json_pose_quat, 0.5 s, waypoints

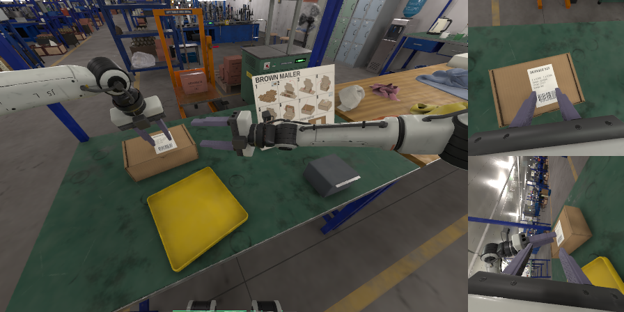R 546 106 178, 29 94 -19, -6 -18 -98, 70. L 595 271 115, 32 0 -95, 38 -91 13, 49. Base. Head 0 46. Camera 151 0 483, 70 0 -72, 0 -100 0
{"right": {"position": [0.546, 0.106, 0.178], "rotation": [0.629, -0.763, 0.117, -0.095], "gripper": 0.070}, "left": {"position": [0.595, 0.271, 0.115], "rotation": [0.035, 0.965, 0.205, 0.161], "gripper": 0.049}, "base": [0.000, 0.000, 0.000], "head": [0.001, 0.799]}

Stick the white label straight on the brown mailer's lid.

{"right": {"position": [0.546, 0.106, 0.179]}, "left": {"position": [0.588, 0.355, 0.182], "rotation": [0.036, 0.965, 0.206, 0.160], "gripper": 0.070}, "head": [0.000, 0.797]}
